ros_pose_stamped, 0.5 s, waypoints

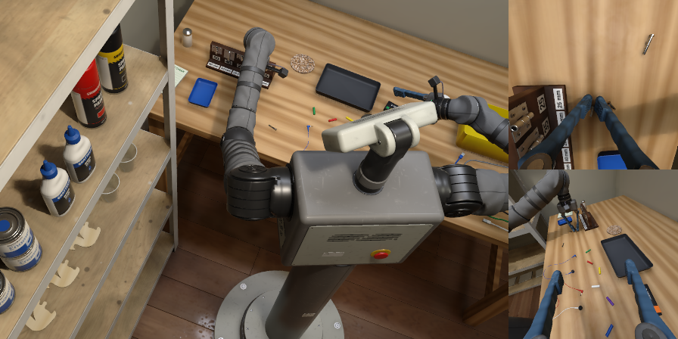R 473 -249 168, 47 69 -55, 82 -57 -2, 124. L 630 155 13, -2 -3 -100, -82 57 0, 6. Camera -526 396 1495, 50 -13 -86, -7 -99 11
right_pose: {position: {x: 0.4734, y: -0.2492, z: 0.1683}, orientation: {x: -0.783, y: -0.404, z: -0.416, w: 0.226}}
right_gripper: {position: 0.1240}
left_pose: {position: {x: 0.6299, y: 0.1549, z: 0.0128}, orientation: {x: 0.466, y: -0.885, z: 0.010, w: 0.017}}
left_gripper: {position: 0.0063}

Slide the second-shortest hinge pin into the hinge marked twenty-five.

right_pose: {position: {x: 0.4739, y: -0.2490, z: 0.1680}, orientation: {x: -0.783, y: -0.403, z: -0.416, w: 0.227}}
left_pose: {position: {x: 0.6288, y: 0.1555, z: 0.0217}, orientation: {x: 0.466, y: -0.884, z: 0.010, w: 0.021}}
left_gripper: {position: 0.0114}
